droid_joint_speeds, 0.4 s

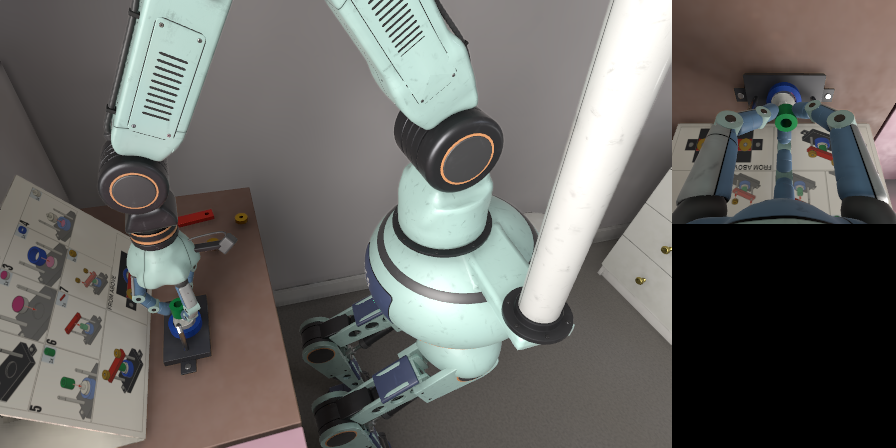R joints -5 20 122 -2 27 -57, 374 40 70, 0 0 -100, 44 90 0, 20, tips 0 -16 147, 17 10 146, -16 10 146. Torso joints 166. Base. Camera 247 471 610, -20 -72 -67, -97 22 5

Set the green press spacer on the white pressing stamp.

[0.02, 0.03, 0.02, 0.00, -0.05, -0.02, 0.97, 0.000, 0.000, 0.000, 0.000, 0.000, 0.000, 0.000, 0.000, 0.000, 0.000, 0.000, 0.000, 0.000]
